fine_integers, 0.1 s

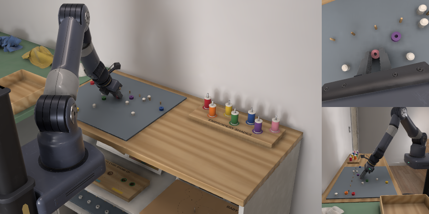R 608 251 26, 57 1 -82, 2 -100 0, 20. Base. Camera -700 -991 1009, 69 52 -51, 59 -80 -3
60761,25093,2595,-29911,-360,-9379,2006,0,0,0

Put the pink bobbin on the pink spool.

60827,24991,3087,-29893,-355,-9392,1511,12,-11,5
